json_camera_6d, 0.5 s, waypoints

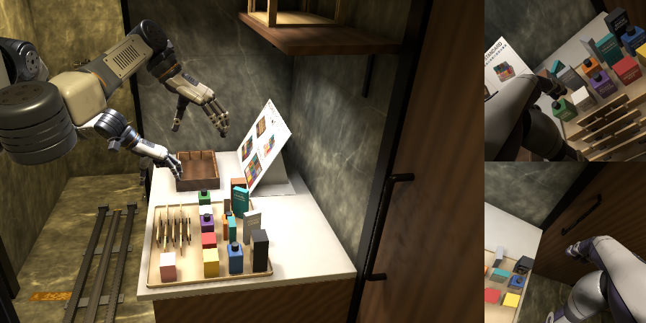R -101 -79 846, -1 88 47, 100 5 -6, 96, tips 15 -12 123, 21 106 124, 4 106 125, -13 107 122, -28 104 102. L -256 55 1115, 9 87 48, -98 15 -9, 96, tips 15 10 124, 24 -101 125, 6 -103 125, -10 -40 66, -21 -39 60. Base. Camera 772, 1 -88 -47
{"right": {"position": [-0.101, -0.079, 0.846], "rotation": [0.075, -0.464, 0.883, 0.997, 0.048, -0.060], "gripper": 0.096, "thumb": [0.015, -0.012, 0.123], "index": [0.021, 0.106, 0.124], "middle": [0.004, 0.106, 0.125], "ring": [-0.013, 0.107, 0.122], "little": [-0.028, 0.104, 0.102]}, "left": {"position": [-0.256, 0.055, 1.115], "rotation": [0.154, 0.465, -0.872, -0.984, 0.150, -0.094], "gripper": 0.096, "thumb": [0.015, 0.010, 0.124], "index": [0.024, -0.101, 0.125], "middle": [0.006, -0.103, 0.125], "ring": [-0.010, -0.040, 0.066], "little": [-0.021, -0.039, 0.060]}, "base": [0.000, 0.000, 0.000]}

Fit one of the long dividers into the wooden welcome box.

{"right": {"position": [-0.101, -0.079, 0.846], "rotation": [0.075, -0.464, 0.883, 0.997, 0.047, -0.060], "gripper": 0.096, "thumb": [0.015, -0.012, 0.123], "index": [0.021, 0.106, 0.124], "middle": [0.004, 0.106, 0.125], "ring": [-0.013, 0.107, 0.122], "little": [-0.028, 0.104, 0.102]}, "left": {"position": [-0.257, 0.102, 1.140], "rotation": [0.154, 0.460, -0.874, -0.982, 0.166, -0.086], "gripper": 0.051, "thumb": [0.015, -0.015, 0.124], "index": [0.024, -0.077, 0.126], "middle": [0.006, -0.079, 0.125], "ring": [-0.010, -0.040, 0.066], "little": [-0.021, -0.039, 0.060]}, "base": [0.000, 0.000, 0.000]}
